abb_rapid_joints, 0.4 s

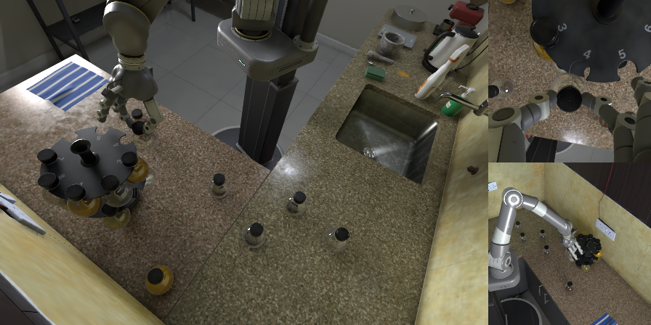R joints -57 27 -51 118 33 43 27, 567 145 261, 22 12 -97, 49 -87 0, 33, tips 0 -30 175, 30 99 175, 0 26 177, -30 101 174. Torso joints 871. Camera 659 682 840, -39 -39 -83, -80 59 10
MoveAbsJ [-57.0,27.1,-50.7,118.4,33.3,42.9,27.1], vmax, fine, tool0;
g_MoveTo 32.8;
Set_thumb [0.0,-29.6,175.2];
Set_index [30.3,98.5,175.2];
Set_middle [0.0,26.5,177.3];
Set_ring [-30.3,101.4,174.3];
Set_torso [870.7];

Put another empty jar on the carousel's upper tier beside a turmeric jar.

MoveAbsJ [-54.2,31.0,-49.5,112.8,33.7,46.3,26.1], vmax, fine, tool0;
g_MoveTo 18.3;
Set_thumb [0.0,-16.5,171.0];
Set_index [30.3,98.4,175.2];
Set_middle [0.0,5.4,169.8];
Set_ring [-30.3,107.2,169.8];
Set_torso [871.5];
